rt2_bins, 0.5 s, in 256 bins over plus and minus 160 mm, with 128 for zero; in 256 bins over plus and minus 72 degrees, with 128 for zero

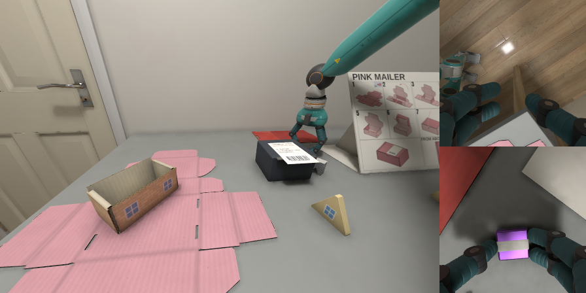R 297 -633 818, -2 -9 -100, -100 2 2, 32, tips 0 -25 146, 12 24 147, -12 25 147. L 363 288 972, 0 0 -100, 97 23 0, 25, tips 0 22 145, 12 -20 146, -12 -21 147. Base. Head -45 25. Camera 172 -65 1049, 64 -64 -42, -71 -71 0

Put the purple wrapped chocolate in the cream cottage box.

0 127 128 144 128 128 128 224 128 131 125 128 127 127 128 127 126 128 128 128 128 128 128 204 128 128 128 128 128 128 128 128 128 128 128 128 128 128
